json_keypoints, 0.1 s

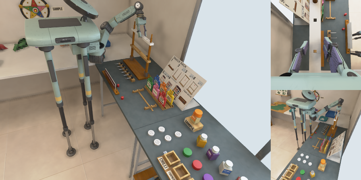R 670 40 1175, 0 -50 -86, -100 0 0, 48. Base. Camera -118 -1319 1772, 39 68 -62, 90 -43 9
{"arm": {"points": [670.1, 100.7, 1279.1, 704.1, 40.3, 1175.5, 636.5, 40.3, 1175.4]}, "base": [0.0, 0.0, 0.000]}

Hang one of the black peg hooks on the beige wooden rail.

{"arm": {"points": [670.2, 100.8, 1282.6, 704.1, 40.3, 1179.0, 636.5, 40.3, 1178.9]}}
